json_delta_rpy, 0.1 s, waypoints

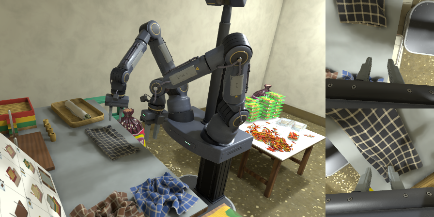R 450 -202 877, 10 -4 -99, 88 -47 11, 36. L 409 62 893, 13 0 -99, -99 0 -13, 34. Base. Camera 904 759 1390, -57 -72 -39, -80 59 7

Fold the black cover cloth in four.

{"right": {"position": {"x": 3.8, "y": 22.0, "z": 0.0}, "rotation": {"roll": 0.9, "pitch": 0.7, "yaw": -9.0}}, "left": {"position": {"x": 1.7, "y": 36.0, "z": 0.0}, "rotation": {"roll": 0.5, "pitch": -0.8, "yaw": 0.1}}, "base": {"forward": -0.1, "left": 0.5, "turn_left": 0.0}}
